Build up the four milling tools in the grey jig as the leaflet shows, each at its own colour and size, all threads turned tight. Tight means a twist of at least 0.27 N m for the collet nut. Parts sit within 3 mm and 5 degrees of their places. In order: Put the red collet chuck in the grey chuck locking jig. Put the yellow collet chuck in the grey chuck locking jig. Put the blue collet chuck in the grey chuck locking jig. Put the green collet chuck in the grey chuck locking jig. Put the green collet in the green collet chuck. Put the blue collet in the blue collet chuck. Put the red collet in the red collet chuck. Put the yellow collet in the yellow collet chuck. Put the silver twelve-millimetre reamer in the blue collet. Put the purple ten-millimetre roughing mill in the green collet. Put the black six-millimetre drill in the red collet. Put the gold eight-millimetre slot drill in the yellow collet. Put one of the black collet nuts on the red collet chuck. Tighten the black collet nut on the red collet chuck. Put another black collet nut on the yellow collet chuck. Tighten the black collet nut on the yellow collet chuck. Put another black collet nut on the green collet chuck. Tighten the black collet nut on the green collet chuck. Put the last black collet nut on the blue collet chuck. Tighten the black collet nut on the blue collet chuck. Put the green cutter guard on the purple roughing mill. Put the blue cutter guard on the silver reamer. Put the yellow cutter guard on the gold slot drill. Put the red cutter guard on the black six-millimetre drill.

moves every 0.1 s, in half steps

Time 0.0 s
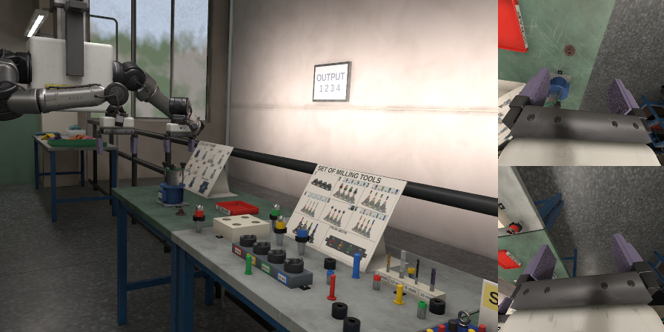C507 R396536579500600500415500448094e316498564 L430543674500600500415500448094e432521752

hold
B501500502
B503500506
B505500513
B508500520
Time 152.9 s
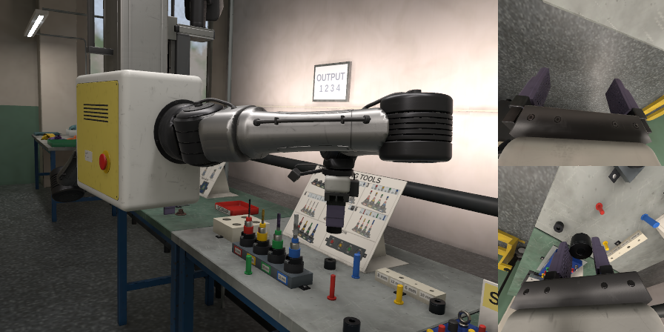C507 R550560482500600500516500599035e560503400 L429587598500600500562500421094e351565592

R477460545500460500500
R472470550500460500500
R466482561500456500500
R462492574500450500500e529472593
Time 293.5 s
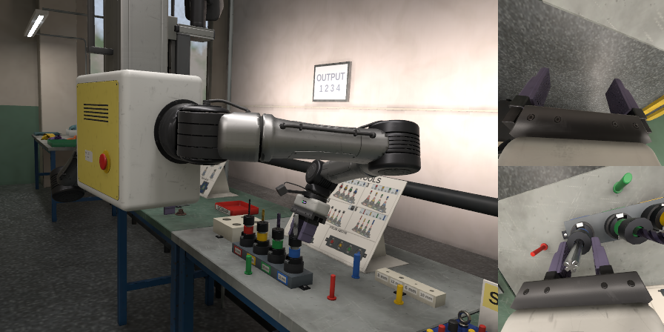C507 R536584521465593485461500592035e572515455 L429587598500600500562500421094e351565592

R500502492500594500500e504496436
R500502492500594500500e502494437
R497502493500594500500
R495502493500594500500
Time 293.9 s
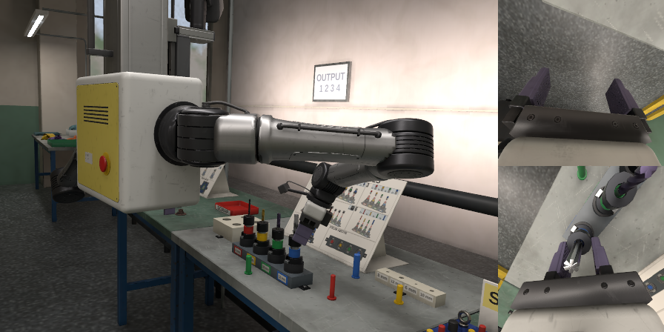C507 R537584520464593511529500596035e572514441 L429587598500600500562500421094e351566592

R495502495498594500500
R493502495498592502500
R493502497500590502500
R490502498500590502500e492540464
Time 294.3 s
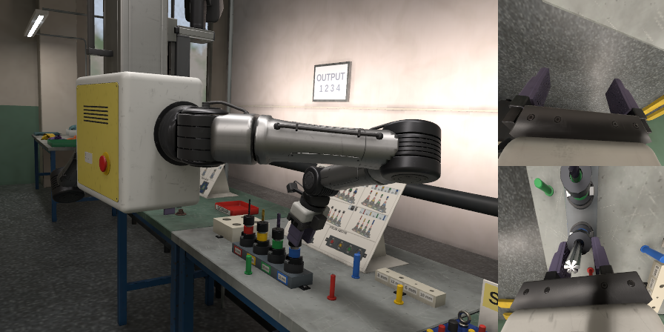C507 R535584518479593531583500556035e571514432 L429587598500600500562500421094e351566592

R492502499500590502500e491556470
R492502500500590502500
R491502502500592502500
R491502504500594502500
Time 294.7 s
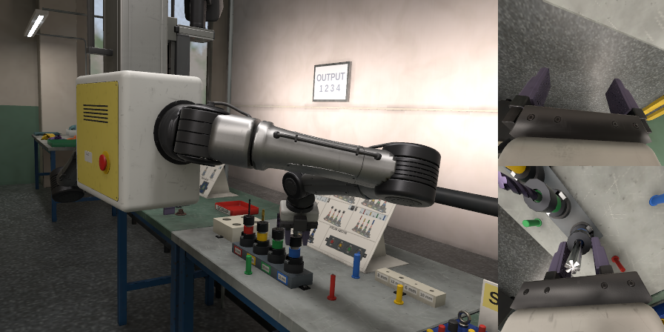C507 R534584518504593538600499491035e570524429 L428587598500600500562500421094e351565592

R491502504500594502500
R493502507502592502500
R495502507502592502500e496538562
R494502509502594502500e499526573
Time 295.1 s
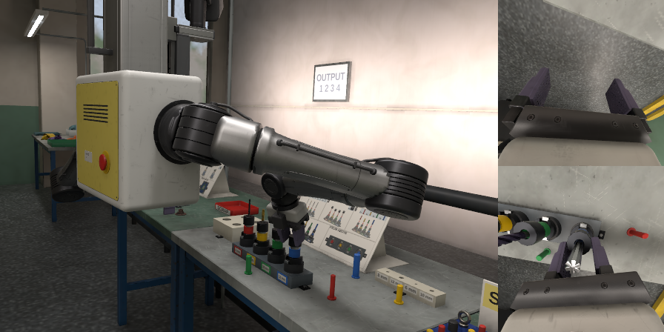C507 R532584518527592527571499429035e570533440 L428586598500600500562500421094e351565592

R496502509502594502500e494524576
R498502510502594502500e489532569
R498502510502594502511e490520565
R499502508502566500500e495500548
